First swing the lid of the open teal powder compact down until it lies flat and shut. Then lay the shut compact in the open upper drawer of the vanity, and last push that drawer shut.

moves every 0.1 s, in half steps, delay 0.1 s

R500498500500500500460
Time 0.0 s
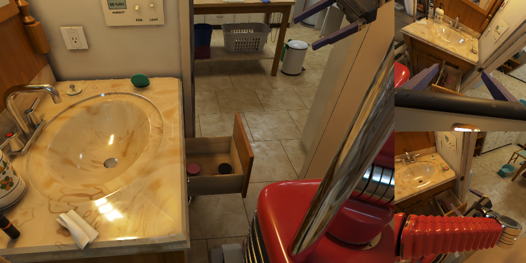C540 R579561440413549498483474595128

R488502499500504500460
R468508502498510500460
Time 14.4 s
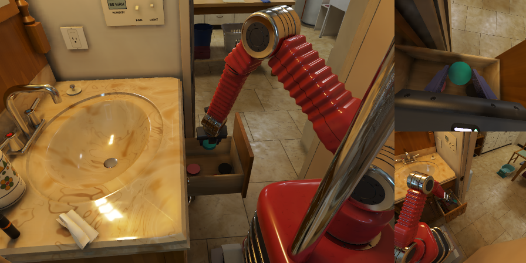C540 R511702467497586551600499507067

R499602508
R499592510
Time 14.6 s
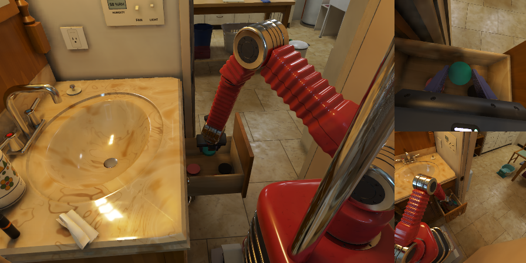C540 R511713468497586551600499507067

R499572508
R499552506
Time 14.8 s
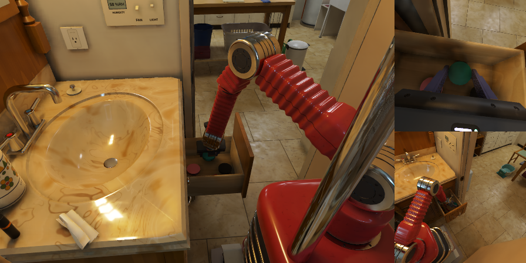C540 R511724469497586551600499507067

R498536502
R500528500500500502514
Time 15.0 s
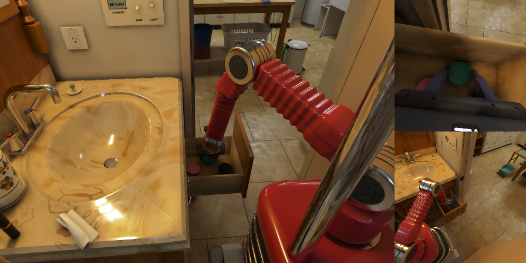C540 R511728469497586551600499507067

R500514500
hold
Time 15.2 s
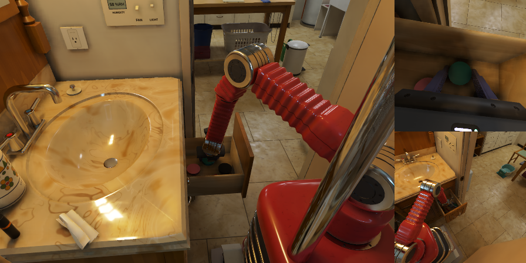C540 R511730470496586551600500507067

hold
hold
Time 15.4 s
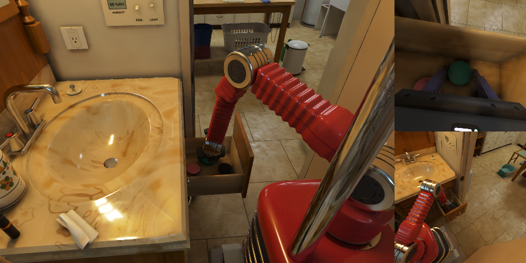C540 R511730469496586551600500507077

hold
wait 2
R500476498
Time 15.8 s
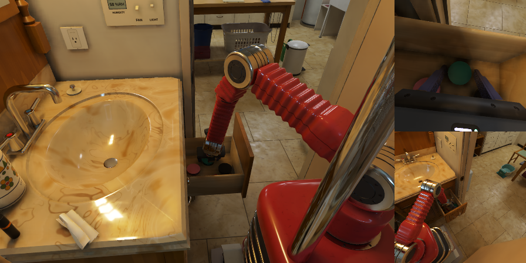C540 R511730470496586551600500507081

R500452496
R500422496500498498500
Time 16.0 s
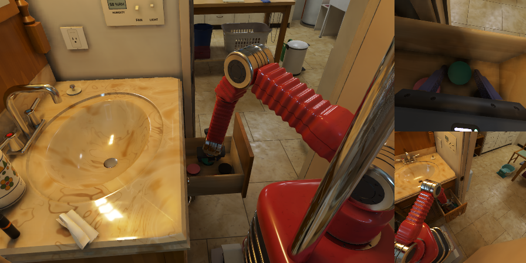C540 R511729469496586551600500507081

R503406494500498498460
R503388494500496498460
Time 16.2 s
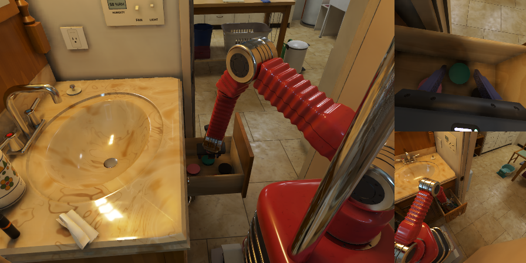C540 R511722469496586551600500507081

R503382492500494498460
R503380492500492498500
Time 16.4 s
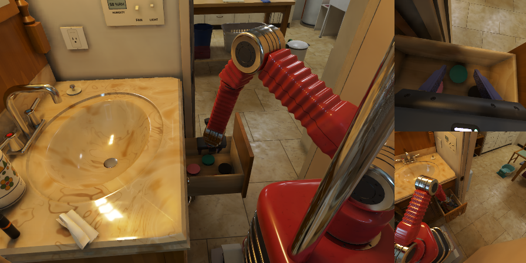C540 R511709468496586551600499509081

R505382491500490498500
R517384490498486498460
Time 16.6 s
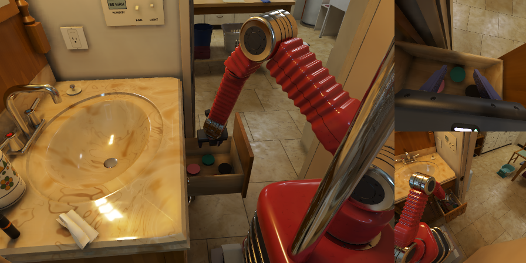C540 R511700467495586551599499511074

R529388487496480498460
R542406483494476499460
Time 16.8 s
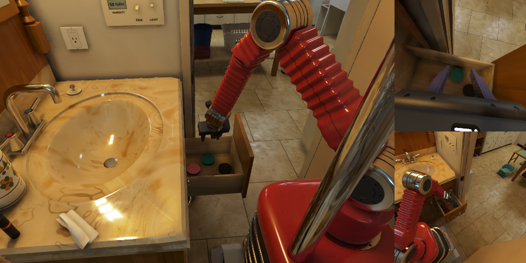C540 R513688466493586550599499516056

R550424482492472499460
R556440479490468499462
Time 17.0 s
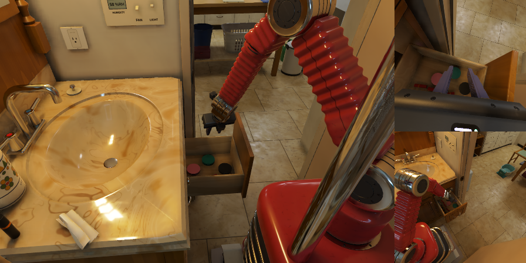C540 R516678465489587548597499524038

R560446481492464503500
R554458482493464505500
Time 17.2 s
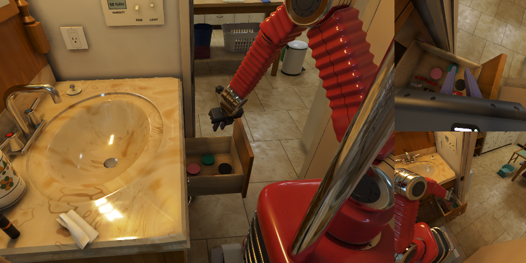C540 R522672463484588544594500534020

R545468485497470506500
R535476488499476508500
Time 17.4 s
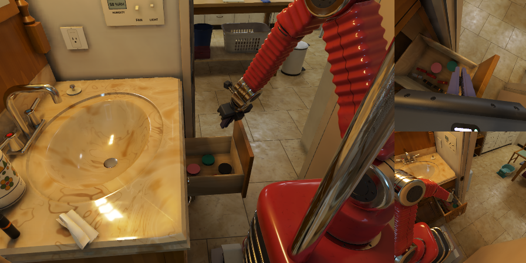C540 R527667461477589540589502546002

R537478488501476510500
R545474487505472511500
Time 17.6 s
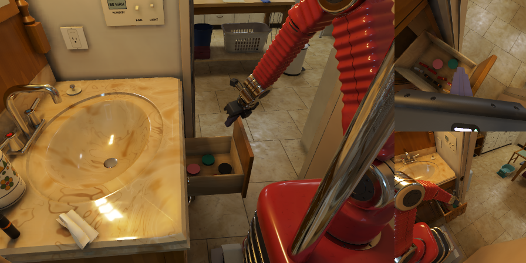C540 R531665460472588537584505553000

R554476482508466513500
R562484481512466517500
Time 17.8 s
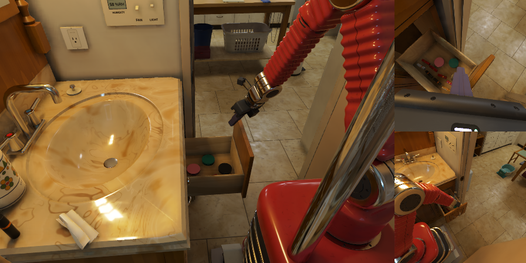C540 R535662459465587535579507561000

R568500482516468516500
R574518481520472514500
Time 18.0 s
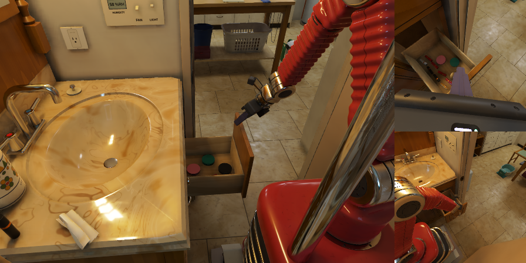C540 R541661457456583534571509570000

R576534481521476512500
R566554480519480510500
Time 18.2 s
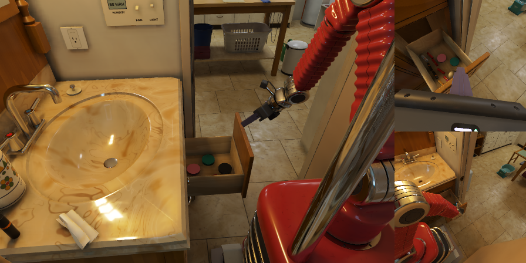C540 R550663454446577535561507579000

R550566482519482506500
R523564487512486503500
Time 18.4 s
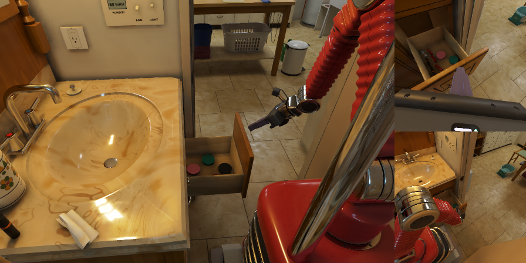C540 R555667453442573536557504582000

R501548494506492499500
R492526499
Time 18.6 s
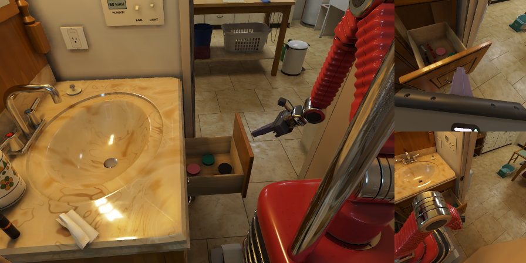C540 R558675452439570537552500585000

hold
hold
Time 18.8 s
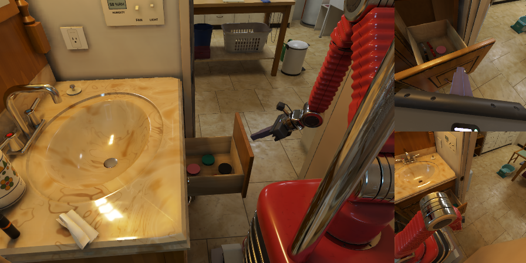C540 R558677452439571537552500586000

hold
R484498498
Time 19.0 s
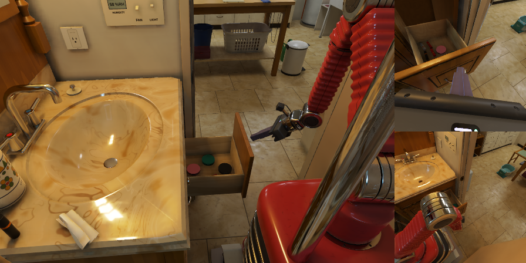C540 R558677452440571537552500586000

R469498496
R455498495
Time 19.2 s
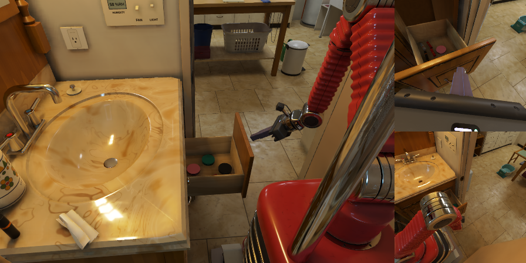C540 R557677452440571537552500586000

R451496496
R437496495
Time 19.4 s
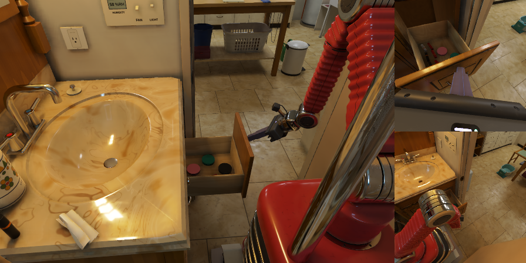C540 R553677451440571537552500586000

R421496495
R409496495
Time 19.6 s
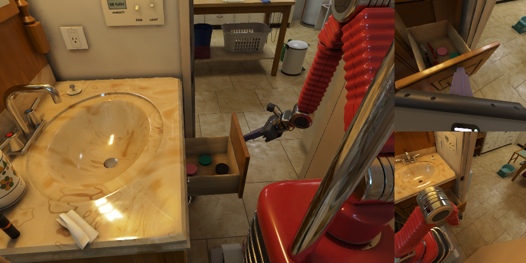C540 R545677451440571537552500585000

R403496493
R398496492
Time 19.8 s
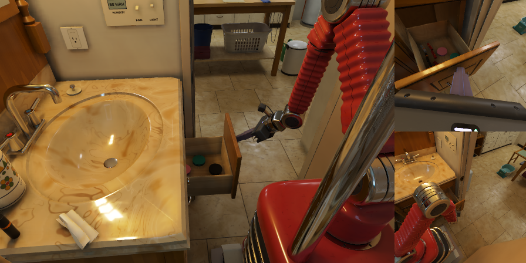C540 R538677450440571537552500585000

R396496492
R398496492
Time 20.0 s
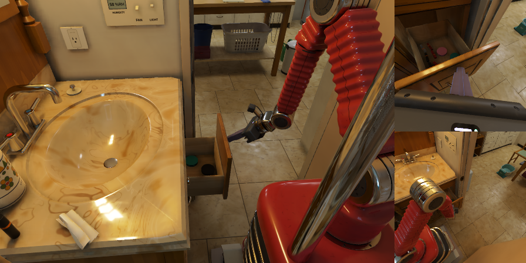C540 R529677450440571537552499585000

R400496491
R400496491
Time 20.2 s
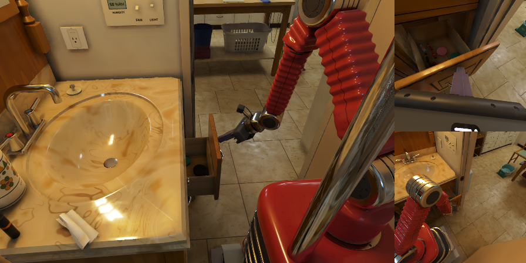C540 R519677449440571537552499585000

R398496492
R400496491
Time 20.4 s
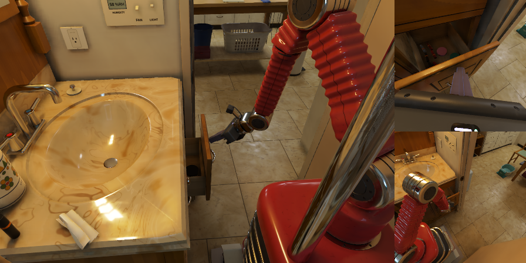C540 R509677448440571537552499585000

R406496491
R421496493
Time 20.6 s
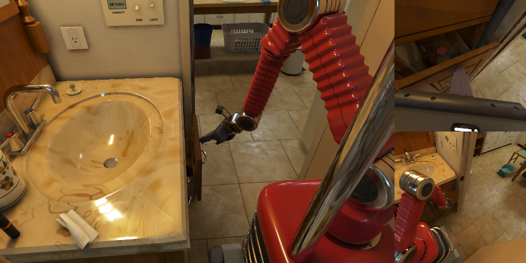C540 R499677448440571537552499585000

R437496493
R451498496
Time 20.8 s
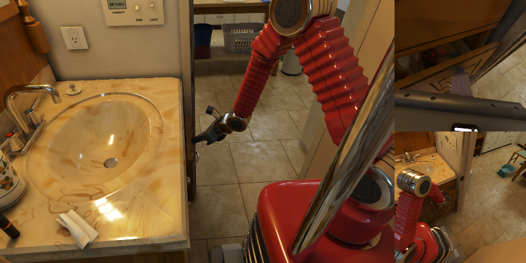C540 R490677447440571537552500585000

R459498495
R465498496
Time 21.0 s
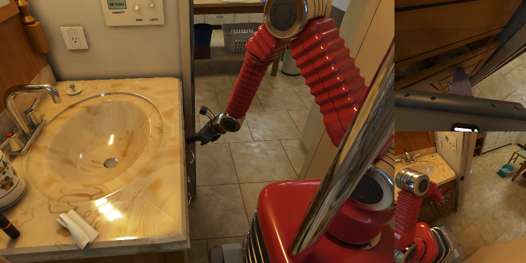C540 R485677447440571537552500585000

R471498497
R484496500
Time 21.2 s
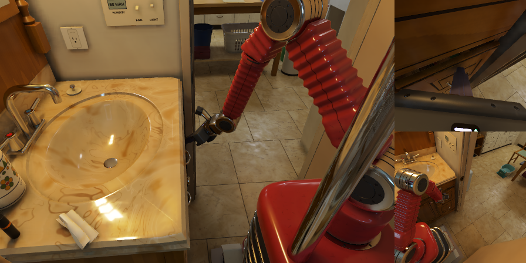C540 R481677446440571537552500585000

R488496499
hold
